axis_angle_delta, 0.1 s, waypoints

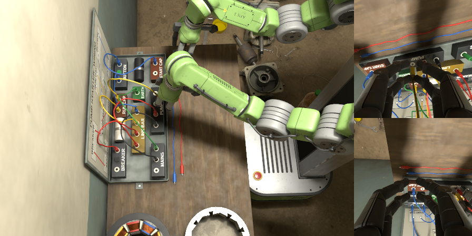R 507 -196 137, 27 2 -96, -8 100 0, 12, tips 18 -14 147, 18 14 147, -18 14 146, -18 -14 146. L 566 -18 113, 24 -6 -97, 26 97 1, 12, tips 18 14 147, 18 -14 147, -18 -9 146, -18 9 146. Base. Camera 513 462 1274, 1 -33 -94, -100 2 -2

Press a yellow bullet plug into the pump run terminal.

right position: 0.0 -0.1 -0.1; rotation: -0.87 0.48 0.08 0.5; gripper: 1.3; thumb: 0.0 0.0 0.0; index: 0.0 0.0 0.0; middle: 0.0 0.0 0.0; ring: 0.0 0.0 0.0
left position: 1.5 -0.3 -1.5; rotation: -0.71 -0.71 -0.02 0.6; gripper: 1.3; index: 0.0 0.0 0.0; middle: 0.0 0.9 -0.4; ring: -0.3 -0.9 -0.4
base: -0.1 0.0 0.0
